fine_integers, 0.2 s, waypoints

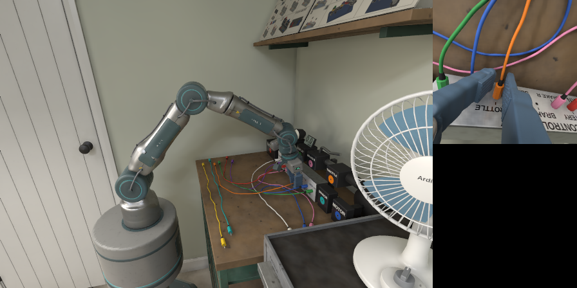R 693 -27 32, 26 13 -96, -3 99 13, 17. Base. Camera 268 -860 568, 11 93 -35, 99 -14 -7
69283,-2683,3210,-126,28753,1908,1672,0,0,0

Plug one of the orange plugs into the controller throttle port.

69290,-2707,3283,-123,28752,1914,0,0,4,0
